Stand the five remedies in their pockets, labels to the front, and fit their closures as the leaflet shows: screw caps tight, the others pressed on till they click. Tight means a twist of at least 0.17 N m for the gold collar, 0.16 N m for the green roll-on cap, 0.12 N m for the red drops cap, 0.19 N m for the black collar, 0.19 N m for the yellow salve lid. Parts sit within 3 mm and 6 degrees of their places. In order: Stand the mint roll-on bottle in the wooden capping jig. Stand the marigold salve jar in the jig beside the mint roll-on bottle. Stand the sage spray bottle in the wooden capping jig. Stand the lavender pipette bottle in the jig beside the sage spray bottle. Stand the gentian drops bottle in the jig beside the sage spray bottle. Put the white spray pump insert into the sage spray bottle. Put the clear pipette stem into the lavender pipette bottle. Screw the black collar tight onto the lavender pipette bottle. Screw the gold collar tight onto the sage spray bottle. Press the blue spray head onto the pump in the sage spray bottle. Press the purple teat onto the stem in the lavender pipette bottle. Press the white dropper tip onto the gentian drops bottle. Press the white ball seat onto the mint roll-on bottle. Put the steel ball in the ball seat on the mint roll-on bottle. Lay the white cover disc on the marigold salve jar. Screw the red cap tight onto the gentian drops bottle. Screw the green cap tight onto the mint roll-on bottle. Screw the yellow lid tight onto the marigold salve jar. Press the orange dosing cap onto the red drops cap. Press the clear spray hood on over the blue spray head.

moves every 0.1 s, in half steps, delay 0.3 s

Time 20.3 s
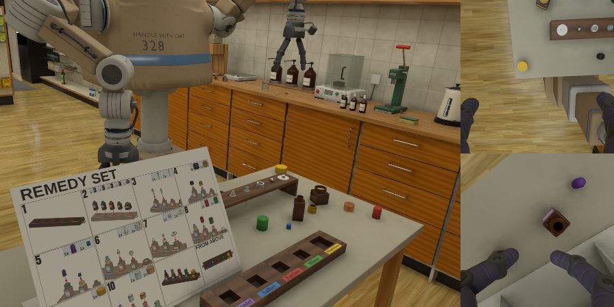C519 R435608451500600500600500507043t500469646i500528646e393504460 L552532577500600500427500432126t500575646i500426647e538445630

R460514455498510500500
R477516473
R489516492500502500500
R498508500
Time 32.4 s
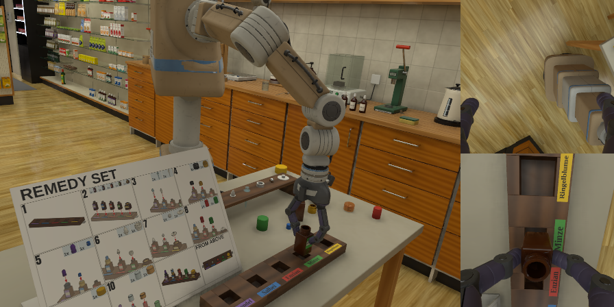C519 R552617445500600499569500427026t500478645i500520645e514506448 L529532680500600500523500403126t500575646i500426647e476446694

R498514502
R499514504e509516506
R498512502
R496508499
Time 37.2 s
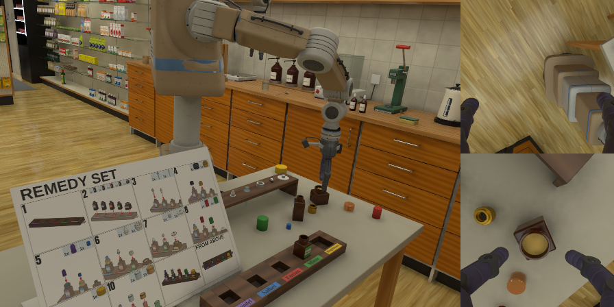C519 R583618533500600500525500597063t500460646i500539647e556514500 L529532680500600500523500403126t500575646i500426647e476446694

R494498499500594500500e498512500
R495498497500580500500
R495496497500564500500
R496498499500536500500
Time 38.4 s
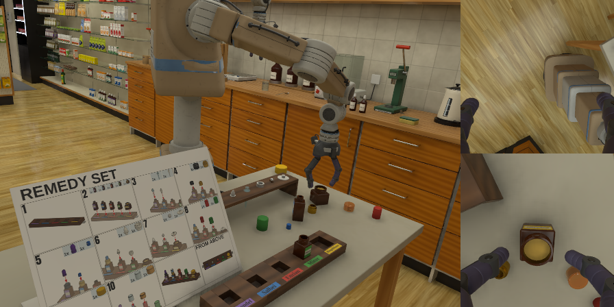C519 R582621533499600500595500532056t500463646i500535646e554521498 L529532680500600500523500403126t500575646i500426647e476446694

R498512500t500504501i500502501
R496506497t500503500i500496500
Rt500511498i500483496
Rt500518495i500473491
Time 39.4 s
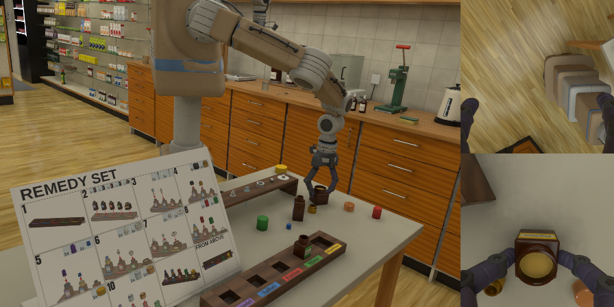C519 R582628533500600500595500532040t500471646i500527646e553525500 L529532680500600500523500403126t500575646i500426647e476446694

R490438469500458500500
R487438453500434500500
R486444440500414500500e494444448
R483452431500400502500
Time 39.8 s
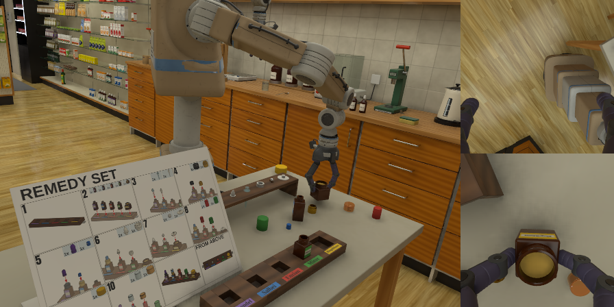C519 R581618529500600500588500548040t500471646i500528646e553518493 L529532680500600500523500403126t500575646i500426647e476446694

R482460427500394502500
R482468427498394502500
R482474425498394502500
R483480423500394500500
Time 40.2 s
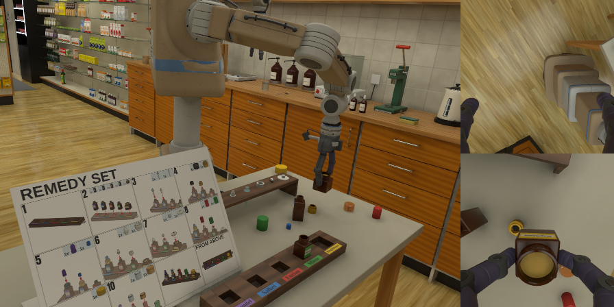C519 R579609517500600500544499590040t500471646i500528646e550507480 L529532680500600500523500403126t500575646i500426647e476446694

R481484421500394500500
R481488421498392500500
R481492421498392500500
R481498423500394500500e463504462
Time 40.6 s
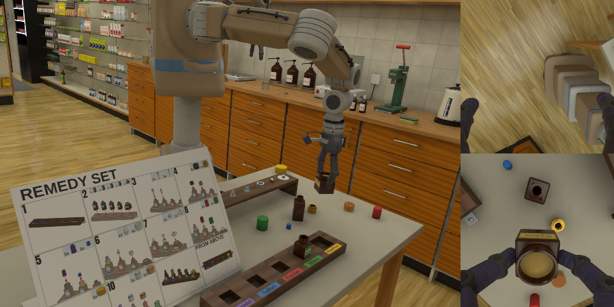C519 R575604498500600501458500591040t500471646i500528646e542502468 L529532680500600500523500403126t500575646i500426647e476446694

R481502423498394500500
R481510423498392500500
R482516425498394500500
R484526427498396500500e480518486
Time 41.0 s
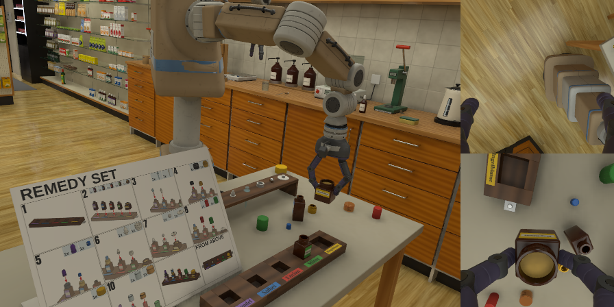C519 R572604483500600501409500541040t500471646i500528646e533502459 L529532680500600500523500403126t500575646i500426647e476446694

R484534436500402500500e486524491
R486540450500420500500
R491540465498440498500
R493532484498464498500
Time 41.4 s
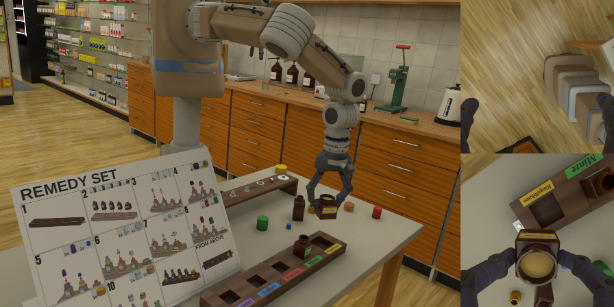C519 R568609466499600500407499464040t500471646i500528646e528505455 L529532680500600500523500403126t500575646i500426647e476446694

R495522495498484498500
R498508502500496498500
hold
hold
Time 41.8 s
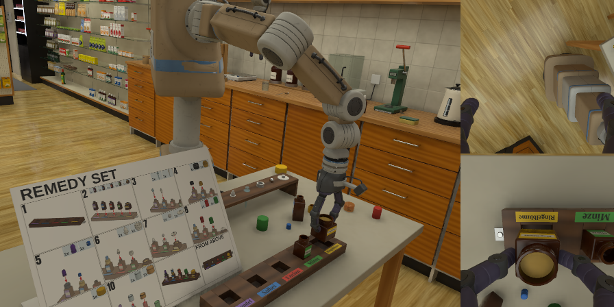C519 R567618460499600500427500432040t500471646i500528646e529508456 L529532680500600500523500403126t500575646i500426647e476446694

R496496499
R498498502
R498508502
R496518501
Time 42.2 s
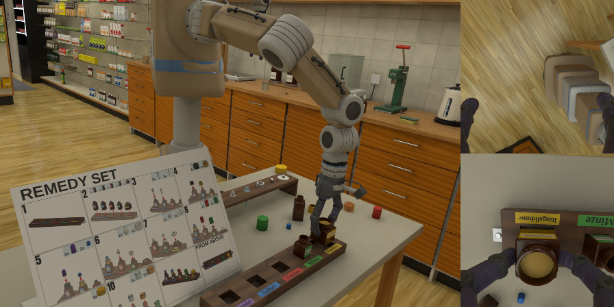C519 R567619460500600500428500431040t500471646i500528646e528508456 L529532680500600500523500403126t500575646i500426647e476446694

R496522501
R498518502
R496514501
R496510501
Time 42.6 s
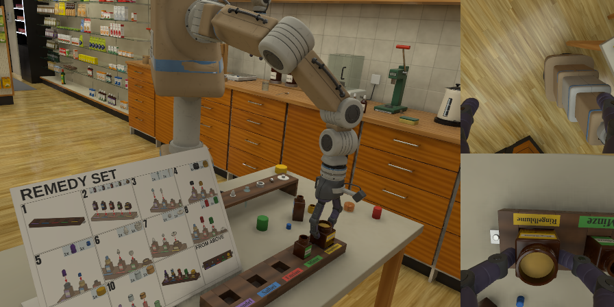C519 R567622460500600501427500431040t500471646i500527646e530511457 L529532680500600500523500403126t500575646i500426647e476446694

R496504501
hold
hold
Rt500510498i500485496
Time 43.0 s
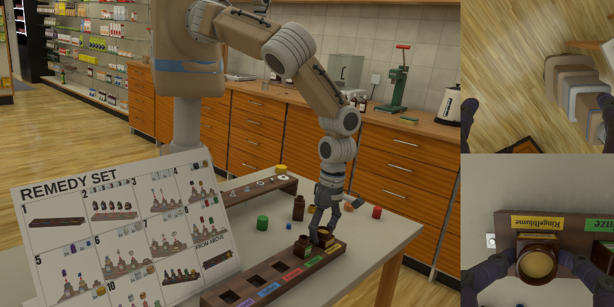C519 R567626460500600500427500431040t500471646i500527646e531512458 L529532680500600500523500403126t500575646i500426647e476446694

Rt500501500i500499500
R498494502t500498500i500502500
R498488502t500497500i500504500
R498476502t500494500i500508500
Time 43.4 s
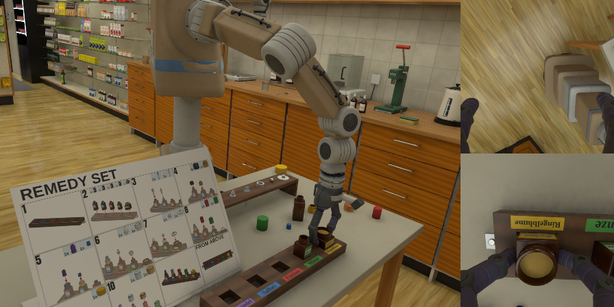C519 R567626460500600500427500431041t500470646i500527646e531512458 L529532680500600500523500403126t500575646i500426647e476446694

R497460504500500498500t500498500i500503500
R498442510500506498500t500501500
R495432524500516500500
R490440551500548502500
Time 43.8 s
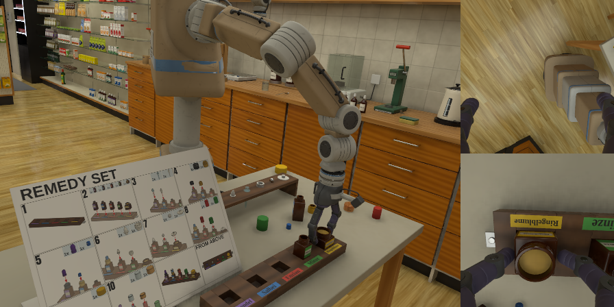C519 R567623460500600500427500431051t500465646i500533646e529510456 L529532680500600500523500403126t500575646i500426647e476446694

R486456579500580502500
R485472595500598502500
R484486601502602502500
R482494600502606500500
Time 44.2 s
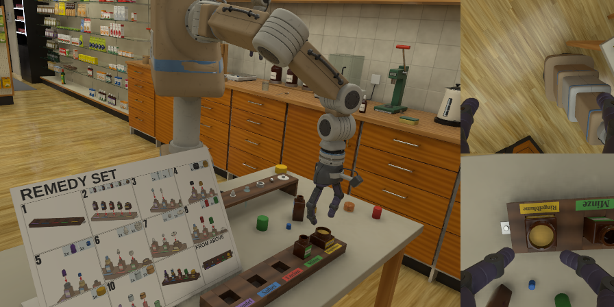C519 R565610467501600500412501452050t500467646i500533646e525505453 L529532680500600500523500403126t500575646i500426647e476446694

R482498598502608500500
R483504586502604502500
R486512571502594502500
R491516543500560500500
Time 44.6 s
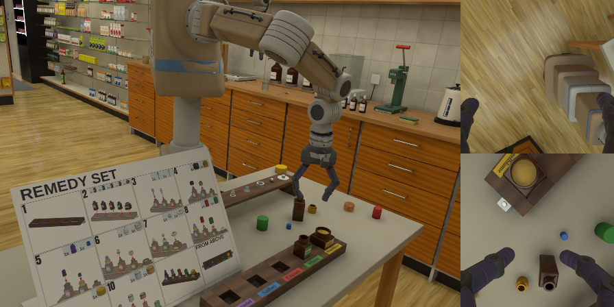C519 R562608489501600500403501526050t500467646i500533646e532508458 L529532680500600500523500403126t500575646i500426647e476446694

R494518521500530500500
R496510507502512500500
R498502502
R496498499500500500500
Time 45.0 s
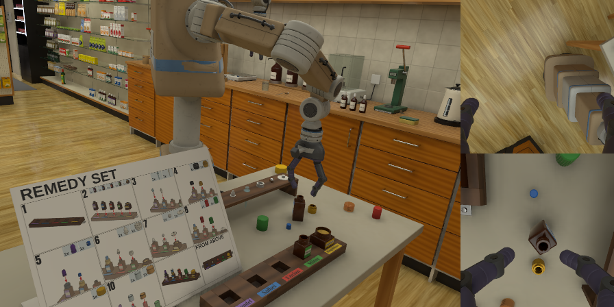C519 R560611501500600499433500574050t500467646i500533646e537512464 L529532680500600500523500403126t500575646i500426647e476446694

hold
R498496500500504500500
R498496500500526500500
R496496501500554500500
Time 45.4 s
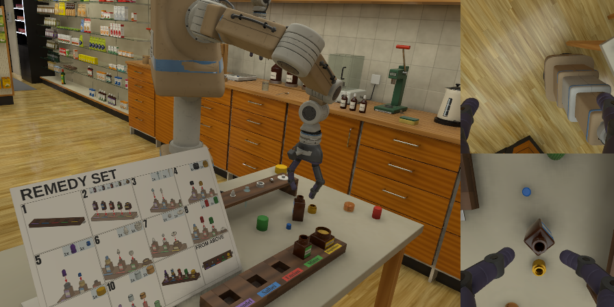C519 R560613502500600500435500576050t500467646i500533646e537512464 L529532680500600500523500403126t500575646i500426647e476446694

R494496501500574500500e502500502
R494498501500582500500
R494498501500578500500
R494498501500566500500
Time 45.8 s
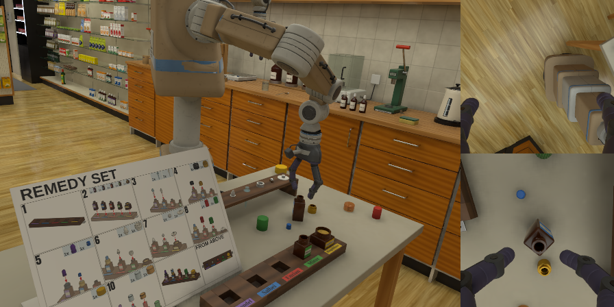C519 R560612502499600500458500591050t500467646i500533646e537512464 L529532680500600500523500403126t500575646i500426647e476446694

R496498501500538500500
hold
hold
hold
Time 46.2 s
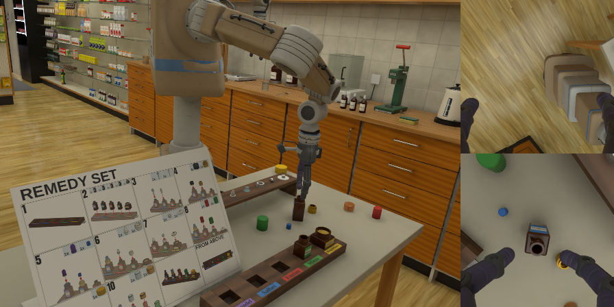C519 R559612502499600500510500600050t500467646i500533646e536513463 L529532680500600500523500403126t500575646i500426647e476446694

hold
hold
R498496502
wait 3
R498510500498502498500t500505500i500495500
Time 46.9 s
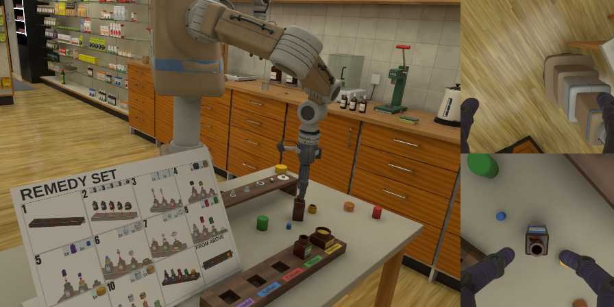C519 R559612502499600500512500599050t500467646i500533646e536513463 L529532680500600500523500403126t500575646i500426647e476446694

R498522500
R498528502t500501500i500499500
R498526500t500506498i500491498
R496526499t500501500i500499500
R498524500t500505499i500493499
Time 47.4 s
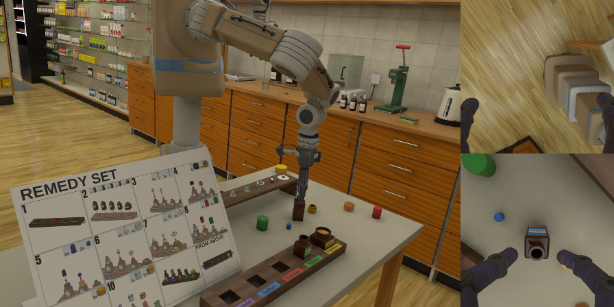C519 R559617502500600499512501599042t500471646i500529646e537515464 L529532680500600500523500403126t500575646i500426647e476446694

R498518502t500503501i500498501
R498508502t500504501i500497501
R496502499t500504501i500497501
Rt500502500i500495500
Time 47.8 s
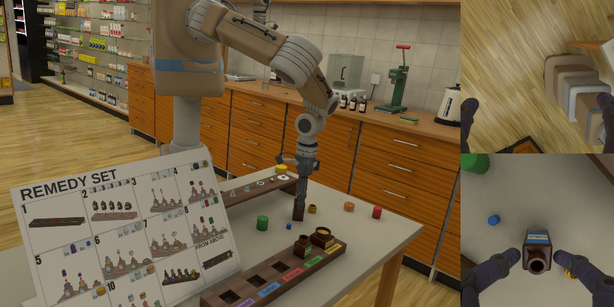C519 R559623502500600499512501599031t500476646i500524646e537518466 L529532680500600500523500403126t500575646i500426647e476446694

Rt500504499i500495499
Rt500511496i500484494
R498496502t500518493i500475490
R498494500t500520492i500472488
R498482498500498500500t500520492i500472488
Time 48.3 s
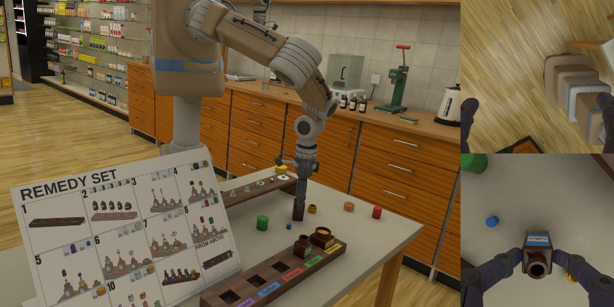C519 R559623502500600499512501599027t500478646i500522646e537519466 L529532680500600500523500403126t500575646i500426647e476446694

R495468493500494500500
R485456474500478500500
R475448452500458500500
R464452423500436500500
R457464401500420500500
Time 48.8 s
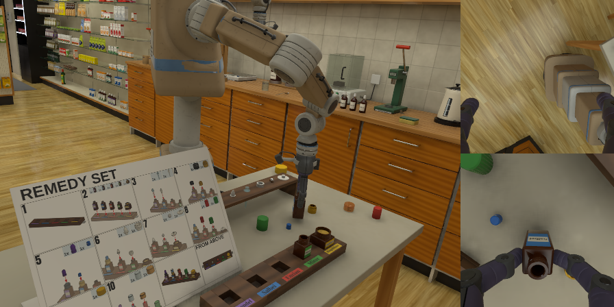C519 R558619500500600500508500600026t500479646i500521646e534515462 L529532680500600500523500403126t500575646i500426647e476446694

R452480394500414500500
R449490390500410500500
R449494388500408502500
R449496388498408500500
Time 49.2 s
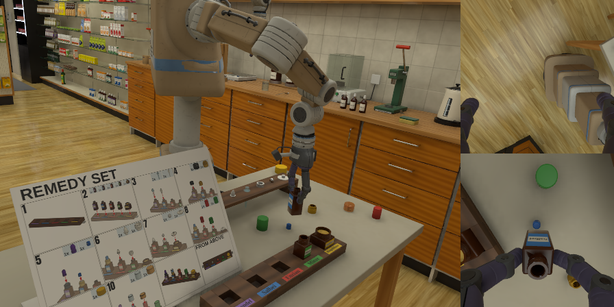C519 R551610482501600500459500591026t500479646i500521646e518507449 L529532680500600500523500403126t500575646i500426647e476446694

R449498390498410500500
R447496389498410500500e442482486
R447496387500410500500e449486492 Le501502496
R449496390500408500500e465488493
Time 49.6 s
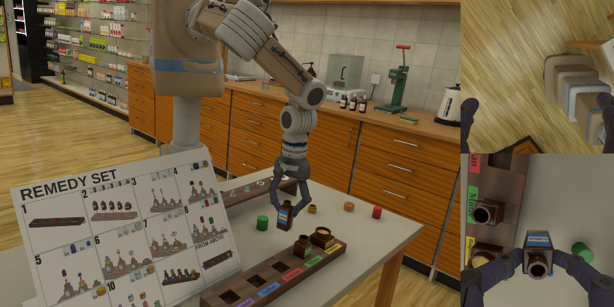C519 R540610458500600500411500545026t500479646i500521646e501501443 L529532680500600500523500403126t500575646i500426647e476446694

R454496403498410500500e478490496
R459498412498412498500
R467506430498426498500
R472512445498440500500
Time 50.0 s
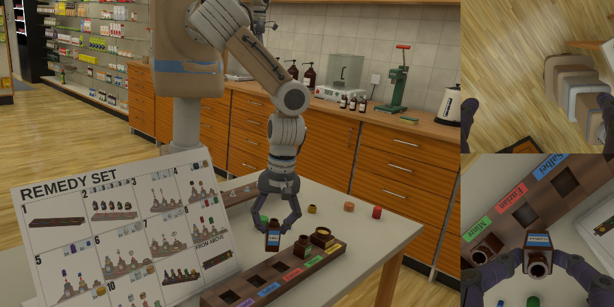C519 R529610433500600501402500479026t500479646i500521646e493499442 L529532680500600500523500403126t500575646i500426647e476446694

R484514468498464500500
R491514486498484500500
R495508495
R498500500
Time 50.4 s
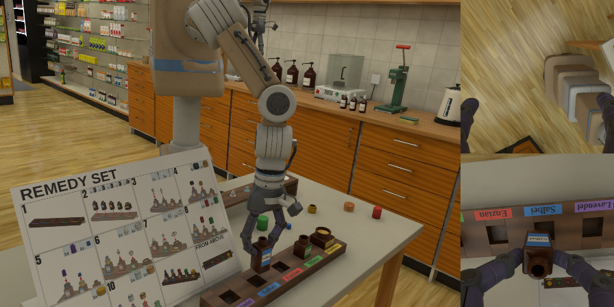C519 R523613419500600501425500433026t500479646i500521646e495499442 L529532680500600500523500403126t500575646i500426647e476446694

hold
hold
hold
R497502504
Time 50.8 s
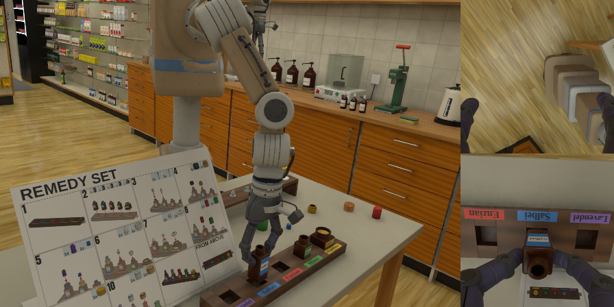C519 R522614418500600500427500432026t500479646i500521646e496500442 L529532680500600500523500403126t500575646i500426647e476446694

R497508505498498500500
R499512504
R500516502
R498516500
R498514502
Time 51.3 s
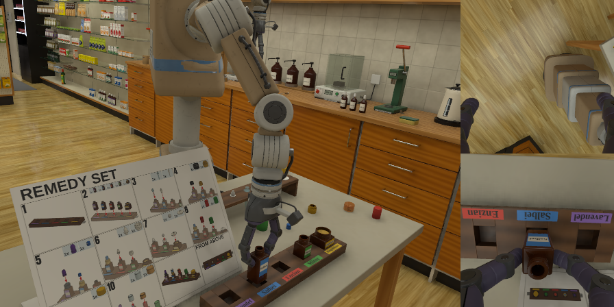C519 R523616418500600499428500431026t500479646i500521646e497501442 L529532680500600500523500403126t500575646i500426647e476446694

R498512502
R498510502
R498504502
hold
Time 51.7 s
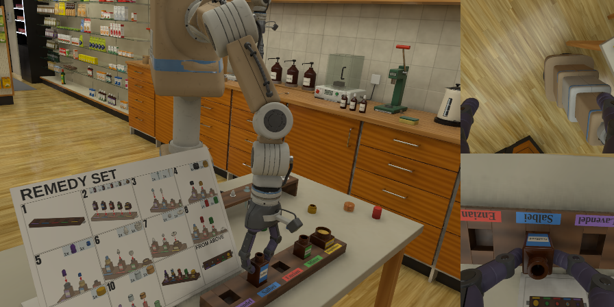C519 R523620418500600499428500431026t500479646i500521646e500503443 L529532680500600500523500403126t500575646i500426647e476446694

hold
Rt500510497i500485495
R498496502t500501500i500499500
R498494502t500498500i500502500
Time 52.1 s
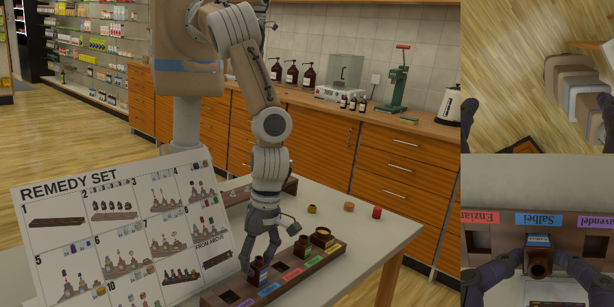C519 R523621418500600499428500431026t500479646i500522646e501504443 L529532680500600500523500403126t500575646i500426647e476446694

R498490502t500496500i500504500
R498478502t500493500i500506500
R497462504t500498500i500502500
R497446505t500493500i500507500
R500436512502502500500i500505500
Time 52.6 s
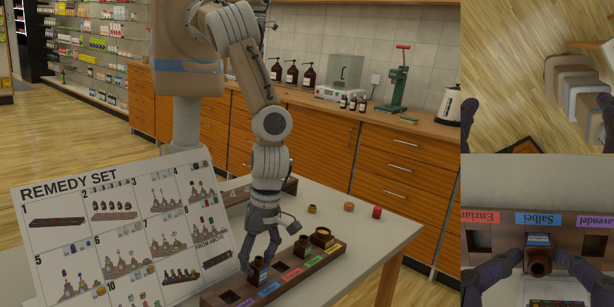C519 R523619418500600499428499431035t500474646i500526647e499502443 L529532680500600500523500403126t500575646i500426647e476446694

R504442540502508500500
R510456569500516500500
R517474597500524500500
R520488612502532500500
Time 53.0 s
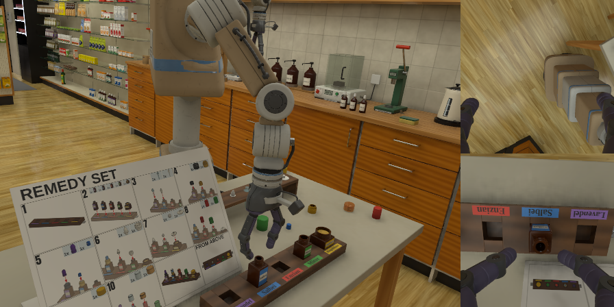C519 R523608422500600499426500433047t500468646i500532647e491496442 L529532680500600500523500403126t500575646i500426647e476446694

R521494618502536500500
R521498620502538500500
R522498625502538500500
R520498622502538500500
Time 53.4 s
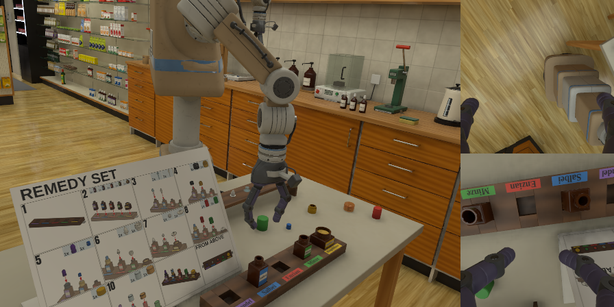C519 R528604448500600499411500454048t500467646i500532647e489495442 L529532680500600500523500403126t500575646i500426647e477446694

R520498624500540500500
R521498620500538500500
R520496622502538500500
R521496618502540500500
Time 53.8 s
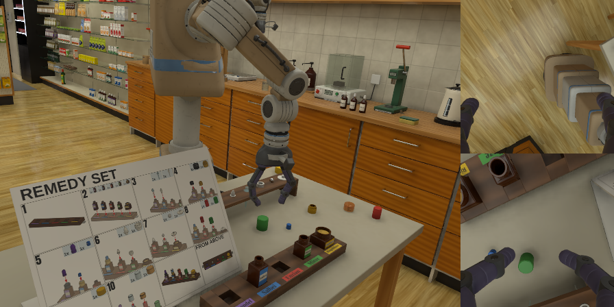C519 R533604471500600499402500478048t500467646i500532647e502500443 L529532680500600500523500403126t500575646i500426647e477446694

R519498608500540500500e603538555
R516498595500538500500
R512496580500536500500
R508498563500532500500
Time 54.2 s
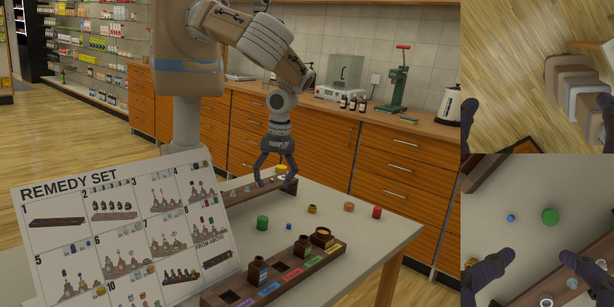C519 R538604499500600499401500510048t500467646i500532647e523510452 L529532680500600500523500403126t500575646i500426647e476446694

R503498546500524500500e545506542
R502498529500516500500e531496527
R499496514500508500500e516496513
hold
